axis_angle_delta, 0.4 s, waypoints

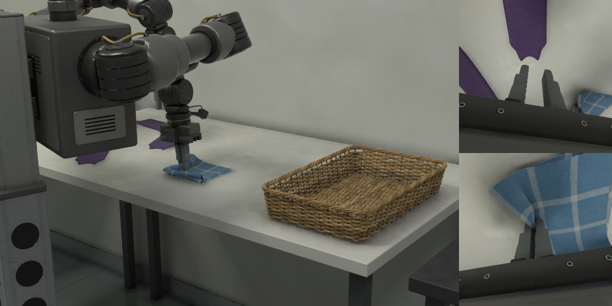R 392 80 14, 4 -9 -100, 34 -94 10, 5. L 458 313 134, 0 0 -100, 44 -90 0, 22. Base. Camera -506 -1505 590, 53 80 -29, 83 -56 -2

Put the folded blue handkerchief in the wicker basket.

right position: 0.1 -0.3 0.6; rotation: 0.95 0.32 0.03 1.6; gripper: 0.5
left position: 0.0 0.0 0.0
base: 0.0 0.0 0.0
